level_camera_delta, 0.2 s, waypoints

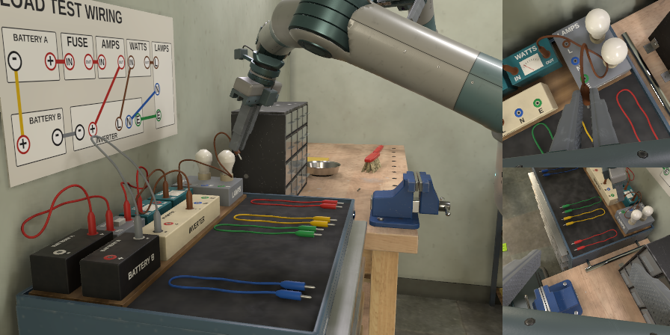R 348 -83 1369, -46 76 -45, -69 0 72, 128. L -35 181 1171, -34 91 23, 57 1 82, 11. Base. Camera 344, 0 20 98, 100 1 0

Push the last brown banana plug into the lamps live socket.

R500500500500500500500 L448497516521511526489 B500500500
